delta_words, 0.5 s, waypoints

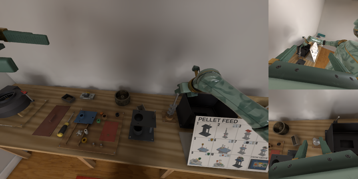R 270 409 433, -8 81 58, 99 1 13, 40. L -202 74 193, 97 16 19, 19 0 -98, 110. Base. Camera 699, 0 67 74, 100 0 0

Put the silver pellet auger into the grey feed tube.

R down 65 away 18 tipaway 0 L right 0 B500500500
